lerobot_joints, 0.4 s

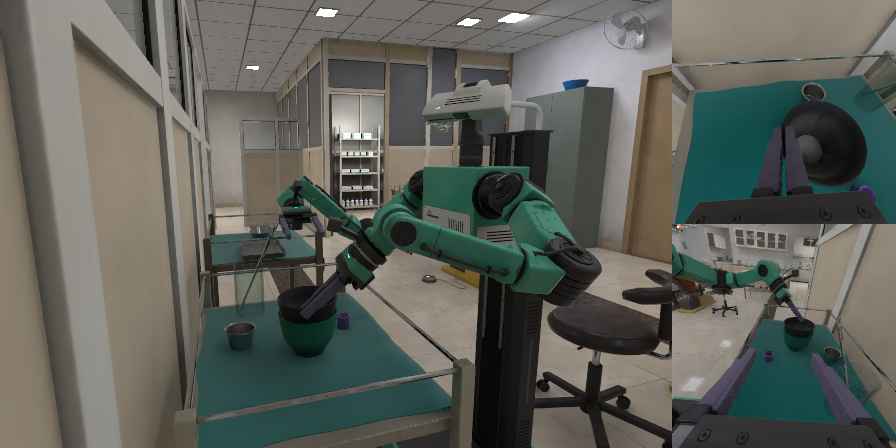R joints 37 25 -2 96 102 -98 131, 495 -87 966, -1 95 -30, 100 1 0, 80. L joints 30 60 -18 100 -114 63 14, 563 239 888, 67 -23 -70, -15 -97 17, 4. Torso joints 651. Camera 703 896 1164, -28 -94 -17, -96 29 -1
{"right_j1.pos": 36.5, "right_j2.pos": 24.7, "right_j3.pos": -1.8, "right_j4.pos": 96.5, "right_j5.pos": 101.6, "right_j6.pos": -97.6, "right_j7.pos": 131.1, "right_grip.pos": 100, "left_j1.pos": 30.1, "left_j2.pos": 60.1, "left_j3.pos": -18.5, "left_j4.pos": 100.3, "left_j5.pos": -114.0, "left_j6.pos": 62.8, "left_j7.pos": 14.2, "left_grip.pos": 5, "t1.pos": 650.8}

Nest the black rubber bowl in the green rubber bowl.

{"right_j1.pos": 36.4, "right_j2.pos": 24.8, "right_j3.pos": -1.7, "right_j4.pos": 96.8, "right_j5.pos": 101.7, "right_j6.pos": -97.6, "right_j7.pos": 131.2, "right_grip.pos": 100, "left_j1.pos": 31.7, "left_j2.pos": 60.0, "left_j3.pos": -18.7, "left_j4.pos": 100.3, "left_j5.pos": -113.7, "left_j6.pos": 64.9, "left_j7.pos": 14.4, "left_grip.pos": 0, "t1.pos": 650.8}
